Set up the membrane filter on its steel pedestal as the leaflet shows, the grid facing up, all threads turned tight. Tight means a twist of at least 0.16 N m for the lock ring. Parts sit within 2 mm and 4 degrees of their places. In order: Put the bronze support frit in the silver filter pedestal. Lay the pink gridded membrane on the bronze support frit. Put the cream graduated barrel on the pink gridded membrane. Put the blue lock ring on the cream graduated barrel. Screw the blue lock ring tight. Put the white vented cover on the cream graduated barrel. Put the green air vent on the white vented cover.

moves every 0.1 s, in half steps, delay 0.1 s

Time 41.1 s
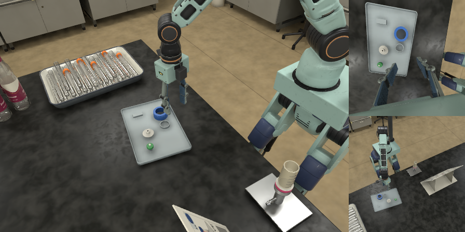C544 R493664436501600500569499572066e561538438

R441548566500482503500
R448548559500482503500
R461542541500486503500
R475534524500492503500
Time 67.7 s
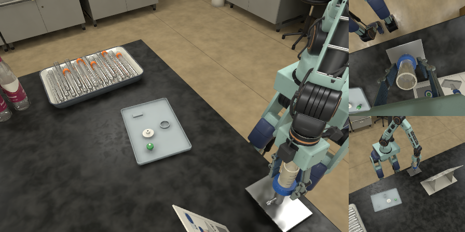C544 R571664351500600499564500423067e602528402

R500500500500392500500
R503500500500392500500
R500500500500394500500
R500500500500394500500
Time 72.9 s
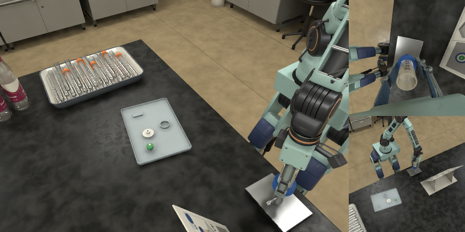C544 R571664351500600499431499428057e612530396

R498500499500606500500
R498500499500606500500
R498500499500600500500
R498500499501584498500
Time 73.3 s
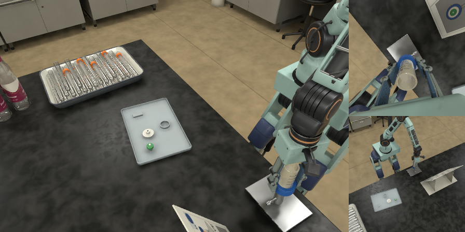C544 R571664351499600499400499499057e618532393

R498500499501562498500
R498500499500544500500
R498500499498532499500
R498500499498524499500
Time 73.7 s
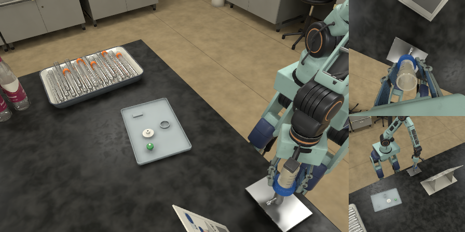C544 R571664351499600500406499534057e621533391

R498500499500518500500
R498500499500510500500e506506495
R498500499498506499500e505504496
Re501502498
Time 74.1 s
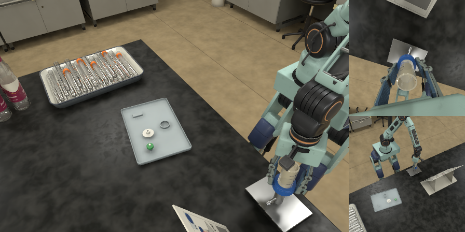C544 R571664351499600500409500542057e623534390

R498500499500504500500
R498500499500504500500
hold
R498500499500502500500
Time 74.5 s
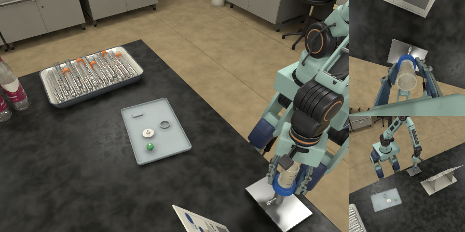C544 R571664351499600500410500544057e623534390

hold
hold
R498500499498502499515
hold
R500502500500500500500
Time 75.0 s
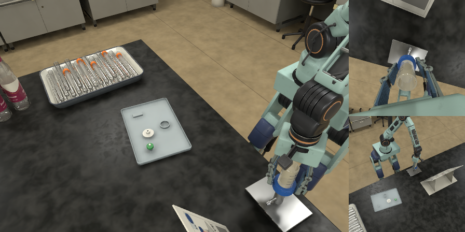C544 R571664351500600499411500545068e623534390

R502502501
hold
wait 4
R502500501
hold
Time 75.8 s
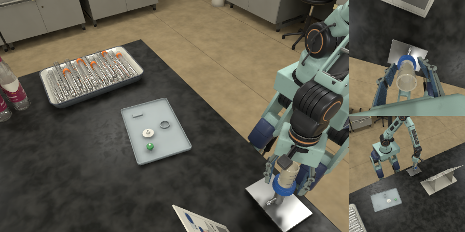C544 R571664351500600499411500545072e623534390

hold
hold
R500480500
R500456500
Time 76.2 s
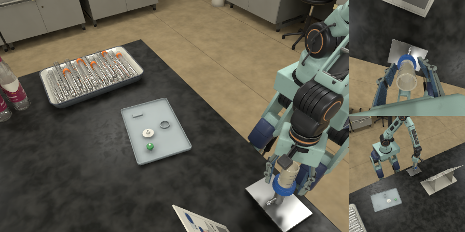C544 R571663351499600499411500545072e624533391

R500432500
R500414500500498500500
R496402502501490498500
R493398507501484498500
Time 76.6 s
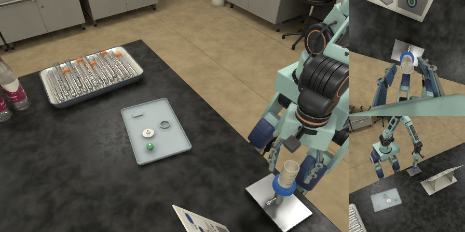C544 R571644351500600499409500542072e624527404

R480398515500482500500
R464408526502482501460
R444434541503482500460
R428462552501482498460
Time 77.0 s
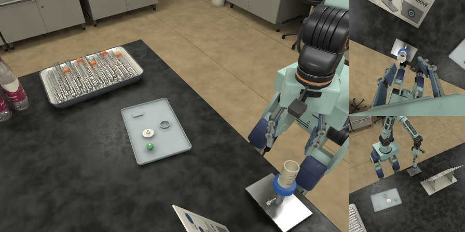C544 R563625357499600499404500529064e619521418

R420492560501482498466
R418518562502484501500
R418536559502482501500
R421544559500482500500
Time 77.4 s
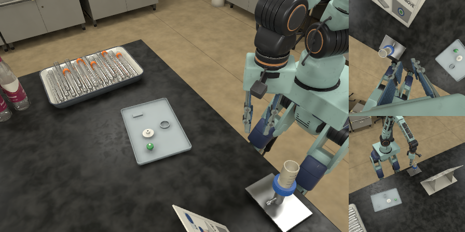C544 R545627370500600500401500516030e614523414

R422546557499482502500
R425548557500482503500
R423548556500482503500
R422548557500482503500
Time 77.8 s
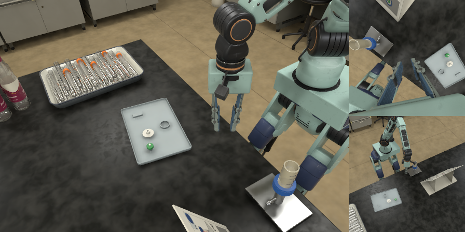C544 R528638383501600500400501502030e603527404

R421548559500482503500
R424548558499482502500
R422546557499482502500
R422546557500482503500
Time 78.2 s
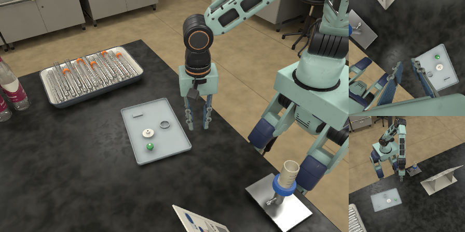C544 R511649395501600500401501489030e587535399

R423548556500484503500
R423548556500484503500
R425546557500482503500
R425548557499482502500
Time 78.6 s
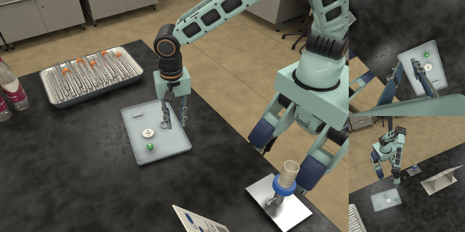C544 R494659408501600500403501476030e569544399

R422550557499482502500
R423552556500482503500e429558520
R432552550500482503500
R439552544500484503500
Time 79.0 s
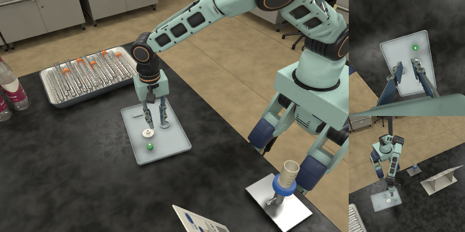C544 R477671420501600500407501462030e552558405

R455542532500490503500
R473534517500494503500
R488518506
hold
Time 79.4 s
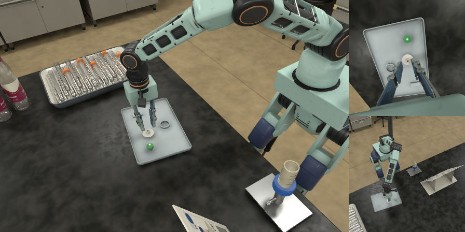C544 R470679425501600500410501457030e545565408

hold
R501500498
hold
hold
R500510497
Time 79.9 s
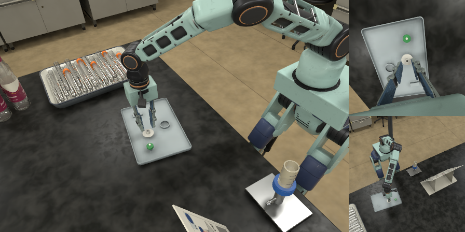C544 R470679425500600500410500457030e545565408

R498524496
R500528497
R501522498
R500514500
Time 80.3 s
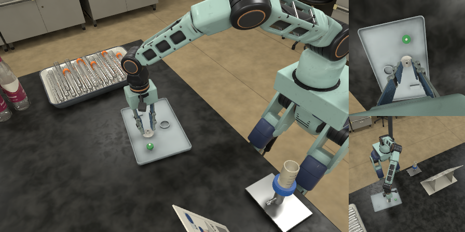C544 R470683424500600500409500457030e544567408

R500508500
R500504500
hold
R500500500500500500477
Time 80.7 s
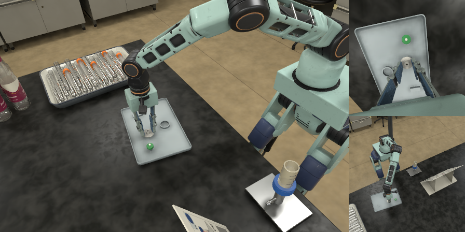C544 R470685424500600500409500457030e543568408

hold
hold
hold
hold
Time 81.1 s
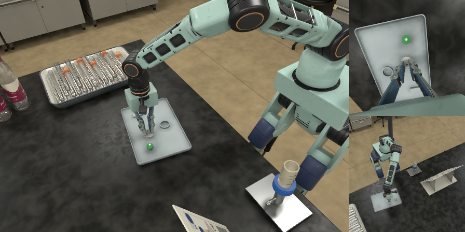C544 R470685424500600500409500457015e543568408

hold
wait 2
R505480496
R514460491
R534444477
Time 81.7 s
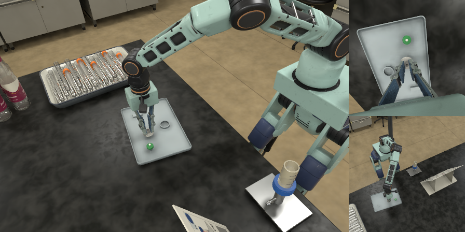C544 R472681423500600500410500457015e546565407

R551438463
R566438449
R574444445
R578452443
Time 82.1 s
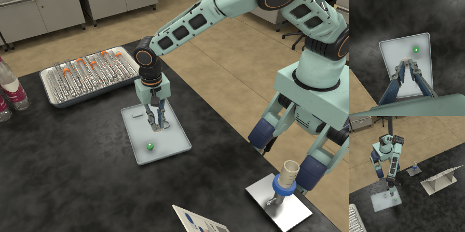C544 R485668413499600500409499458015e560550402

R582456441
R583458439e577454482
R580460440500498497500e577458486
R580462440
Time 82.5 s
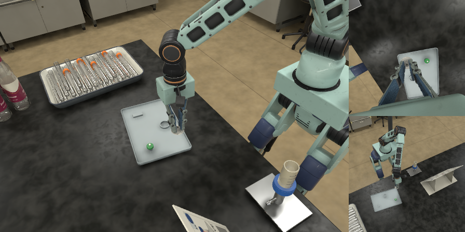C544 R504658400499600500410499457015e578539399

R580462440
R582460441
R583460439
R580462440
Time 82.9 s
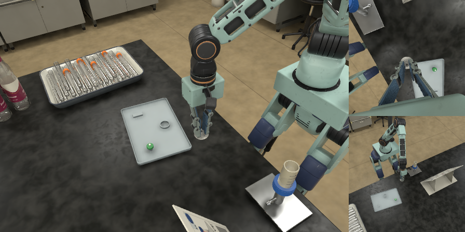C544 R522649387499600500410499457015e595530402

R582462438
R583462439
R583462439
R582460441
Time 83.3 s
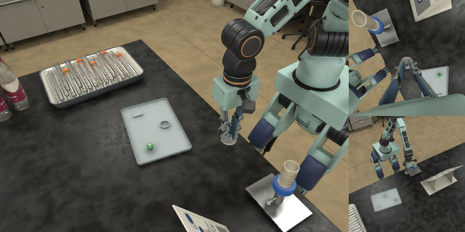C544 R540640373499600500410499457015e607524410

R582462441
R582466441
R582470438
R580480440501500498500
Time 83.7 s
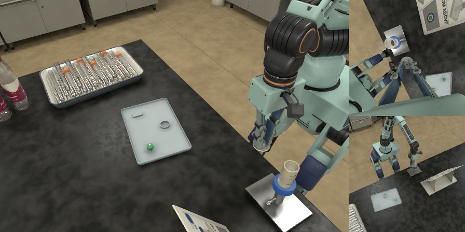C544 R559633360499600500410499457015e614522417

R574490445
R552508461
R530520479e512506479
R511516491
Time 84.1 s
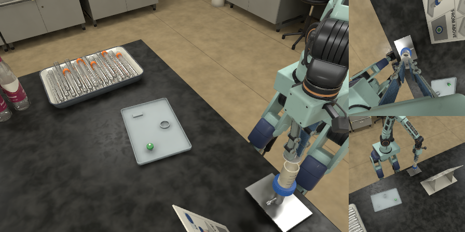C544 R571633352499600500410500457015e617522415

hold
R500500500
hold
R500502500
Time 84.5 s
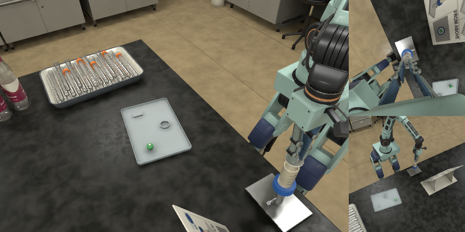C544 R572634351500600500410500457015e617522414

R498508499
R498514499
R498514499
R498512499
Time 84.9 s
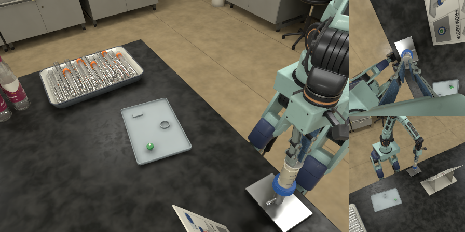C544 R571637351500600500410500457015e617523412

R500508500
R500508500
R500506500
R500506500
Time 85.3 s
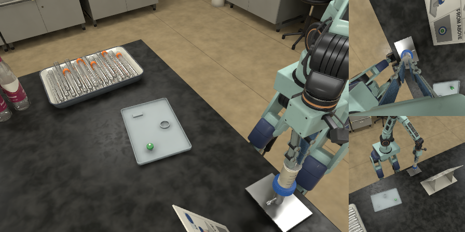C544 R571638351500600500410500457015e617523411

R500506500
R500508500
R500508500
R499506502
